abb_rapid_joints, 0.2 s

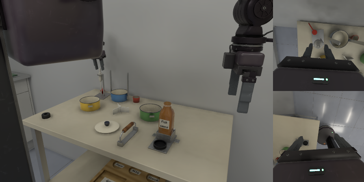R joints 135 74 -140 123 -79 6 -167, 375 -336 303, 0 0 -100, -85 -53 0, 110. L joints 88 64 -111 53 -58 11 104, 538 600 207, 20 7 -98, 33 -94 0, 40. Torso joints 935. Base. Camera -115 -494 478, 63 70 -33, 74 -67 0
T_ROB_R: MoveAbsJ [134.7,74.1,-139.8,123.4,-78.6,5.7,-167.2], vmax, fine, tool0;
T_ROB_R: g_MoveTo 110.0;
T_ROB_L: MoveAbsJ [88.0,63.7,-111.5,52.7,-58.4,10.6,103.5], vmax, fine, tool0;
T_ROB_L: g_MoveTo 40.3;
Set_torso [935.0];
Set_base [0.0,0.0,0.0];

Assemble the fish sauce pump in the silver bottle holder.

T_ROB_R: MoveAbsJ [134.8,74.3,-139.8,123.5,-78.7,5.7,-167.2], vmax, fine, tool0;
T_ROB_L: MoveAbsJ [86.3,62.8,-111.3,51.5,-57.0,11.0,103.7], vmax, fine, tool0;
Set_base [0.2,-0.2,0.0];
